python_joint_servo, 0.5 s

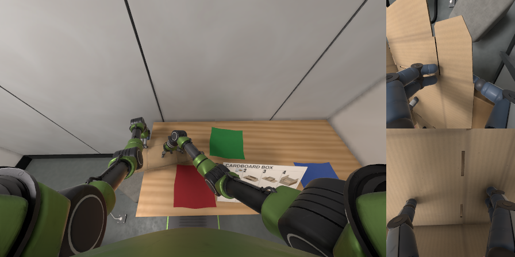R joints -36 24 58 39 -71 101, 484 148 15, 0 -1 -100, 26 -96 1, 126, tips 0 -76 145, 12 75 146, -12 75 146. L joints 15 33 40 2 -63 166, 562 359 -7, -50 -2 -87, 86 3 -50, 44, tips 0 31 129, 12 -29 130, -12 -30 130. Torso joints 693. Base. Camera 102 -1 907, 56 0 -83, -1 -100 0
right.servo_j([-0.623, 0.415, 1.009, 0.685, -1.231, 1.754])
right.gripper.move(0.126)
right.move_thumb(0.000, -0.076, 0.145)
right.move_index(0.012, 0.075, 0.146)
right.move_middle(-0.012, 0.075, 0.146)
left.servo_j([0.256, 0.574, 0.691, 0.041, -1.096, 2.904])
left.gripper.move(0.044)
left.move_thumb(0.000, 0.031, 0.129)
left.move_index(0.012, -0.029, 0.130)
left.move_middle(-0.012, -0.030, 0.130)
torso.move(0.693)
base.move(0.000, 0.000, 0.000)

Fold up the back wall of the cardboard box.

right.servo_j([-0.626, 0.421, 0.961, 0.692, -1.207, 1.735])
right.gripper.move(0.118)
right.move_thumb(0.000, -0.067, 0.149)
right.move_index(0.012, 0.062, 0.150)
right.move_middle(-0.012, 0.061, 0.150)
left.servo_j([0.258, 0.584, 0.672, 0.042, -1.088, 2.902])
left.gripper.move(0.043)
left.move_index(0.012, -0.030, 0.130)
torso.move(0.692)
